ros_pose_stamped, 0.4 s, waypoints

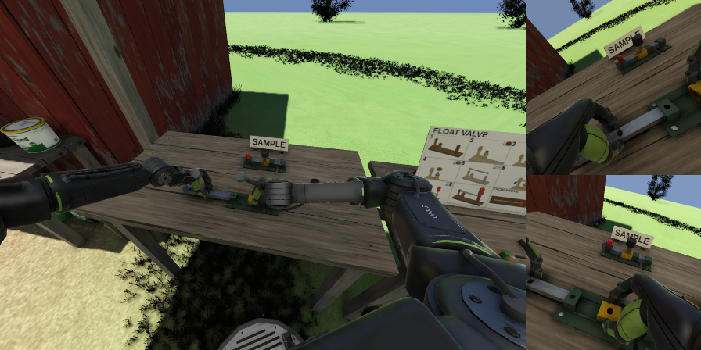R 505 -127 33, 22 36 -91, 86 -51 1, 24, tips 15 25 124, 23 64 126, 6 65 125, -10 43 56, -22 42 51. L 597 40 28, -8 -17 -98, -88 48 -1, 15, tips 16 -31 124, 24 -61 126, 6 -61 125, -10 -43 55, -22 -42 50. Base. Head -18 43. Camera 103 -26 536, 69 -23 -68, -31 -95 0
right_pose: {position: {x: 0.5054, y: -0.1265, z: 0.0327}, orientation: {x: -0.847, y: -0.486, z: -0.191, w: 0.102}}
right_gripper: {position: 0.0243}
right_thumb: {thumb_x: 0.0149, thumb_y: 0.0254, thumb_z: 0.1241}
right_index: {index_x: 0.0232, index_y: 0.0645, index_z: 0.1255}
right_middle: {middle_x: 0.0065, middle_y: 0.0649, middle_z: 0.1255}
right_ring: {ring_x: -0.0102, ring_y: 0.0430, ring_z: 0.0555}
right_little: {little_x: -0.0221, little_y: 0.0421, little_z: 0.0506}
left_pose: {position: {x: 0.5972, y: 0.0399, z: 0.0282}, orientation: {x: 0.505, y: -0.858, z: 0.053, w: 0.079}}
left_gripper: {position: 0.0148}
left_thumb: {thumb_x: 0.0155, thumb_y: -0.0311, thumb_z: 0.1241}
left_index: {index_x: 0.0238, index_y: -0.0608, index_z: 0.1255}
left_middle: {middle_x: 0.0057, middle_y: -0.0611, middle_z: 0.1254}
left_ring: {ring_x: -0.0098, ring_y: -0.0430, ring_z: 0.0555}
left_little: {little_x: -0.0218, little_y: -0.0417, little_z: 0.0505}
base: {forward: 0.0000, left: 0.0000, turn_left: 0.000}
head: {pan: -0.318, tilt: 0.750}

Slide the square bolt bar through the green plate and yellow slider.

right_pose: {position: {x: 0.5052, y: -0.1272, z: 0.0325}, orientation: {x: -0.847, y: -0.486, z: -0.191, w: 0.102}}
right_gripper: {position: 0.0095}
right_thumb: {thumb_x: 0.0161, thumb_y: 0.0463, thumb_z: 0.1181}
right_index: {index_x: 0.0218, index_y: 0.0538, index_z: 0.1223}
right_middle: {middle_x: 0.0057, middle_y: 0.0552, middle_z: 0.1216}
right_ring: {ring_x: -0.0104, ring_y: 0.0432, ring_z: 0.0552}
right_little: {little_x: -0.0216, little_y: 0.0417, little_z: 0.0510}
left_pose: {position: {x: 0.5933, y: 0.0334, z: 0.0300}, orientation: {x: 0.506, y: -0.857, z: 0.053, w: 0.079}}
left_gripper: {position: 0.0005}
left_thumb: {thumb_x: 0.0175, thumb_y: -0.0501, thumb_z: 0.1171}
left_index: {index_x: 0.0218, index_y: -0.0478, index_z: 0.1205}
left_middle: {middle_x: 0.0054, middle_y: -0.0525, middle_z: 0.1216}
left_ring: {ring_x: -0.0100, ring_y: -0.0428, ring_z: 0.0556}
left_little: {little_x: -0.0211, little_y: -0.0409, little_z: 0.0512}
base: {forward: 0.0001, left: 0.0000, turn_left: 0.000}
head: {pan: -0.317, tilt: 0.750}
